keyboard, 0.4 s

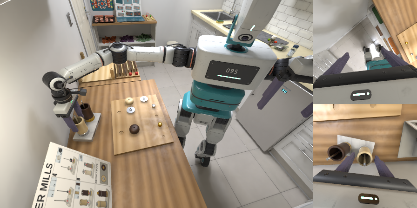R -377 605 447, 0 100 0, 5 0 -100, 77. L 439 338 326, 0 100 0, -97 0 23, 128. Base. Camera 719, 3 71 70, 100 -4 0

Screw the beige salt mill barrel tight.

R> q26 x33
